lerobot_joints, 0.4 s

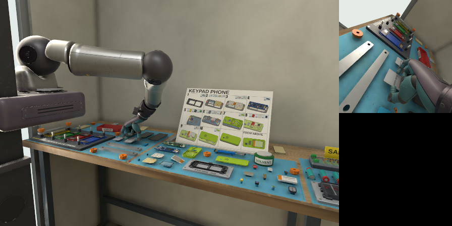R joints 64 95 67 94 -57 53 -79, 473 -30 811, 0 0 -100, -1 100 0, 23, tips 17 20 107, 17 72 108, 6 44 67, -10 40 59, -21 40 53. Torso joints 766. Base. Camera -368 -639 1130, 89 43 -17, 44 -90 2
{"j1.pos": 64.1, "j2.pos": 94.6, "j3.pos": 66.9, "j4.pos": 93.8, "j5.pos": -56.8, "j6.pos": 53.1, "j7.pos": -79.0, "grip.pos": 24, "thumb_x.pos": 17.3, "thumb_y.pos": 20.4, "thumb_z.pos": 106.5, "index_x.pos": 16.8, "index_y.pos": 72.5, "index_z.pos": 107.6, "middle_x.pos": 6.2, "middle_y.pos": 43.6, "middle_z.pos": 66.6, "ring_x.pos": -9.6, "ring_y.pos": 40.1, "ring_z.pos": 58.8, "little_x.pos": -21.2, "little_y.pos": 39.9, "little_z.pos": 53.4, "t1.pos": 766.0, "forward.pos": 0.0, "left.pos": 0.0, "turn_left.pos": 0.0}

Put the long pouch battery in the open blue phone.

{"j1.pos": 65.0, "j2.pos": 88.0, "j3.pos": 71.4, "j4.pos": 100.9, "j5.pos": -54.3, "j6.pos": 54.0, "j7.pos": -72.5, "grip.pos": 8, "thumb_x.pos": 16.3, "thumb_y.pos": 26.4, "thumb_z.pos": 104.5, "index_x.pos": 17.7, "index_y.pos": 66.1, "index_z.pos": 105.5, "middle_x.pos": 6.3, "middle_y.pos": 44.6, "middle_z.pos": 62.9, "ring_x.pos": -10.6, "ring_y.pos": 41.9, "ring_z.pos": 56.2, "little_x.pos": -21.2, "little_y.pos": 40.8, "little_z.pos": 52.1, "t1.pos": 767.0, "forward.pos": 0.0, "left.pos": -0.1, "turn_left.pos": 0.0}
